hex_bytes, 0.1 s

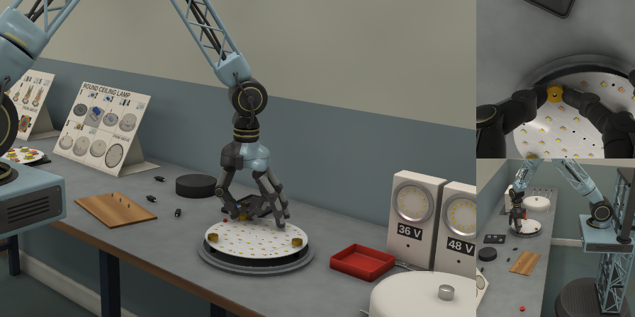R 26 510 1357, 0 100 1, 97 0 -25, 17, tips 0 -22 176, 30 95 176, 0 18 177, -30 95 176. Camera 570, 1 27 96, 100 -2 0

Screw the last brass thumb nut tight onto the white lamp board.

7FB7FD800806800830FCD800800800800800800800800800800800800
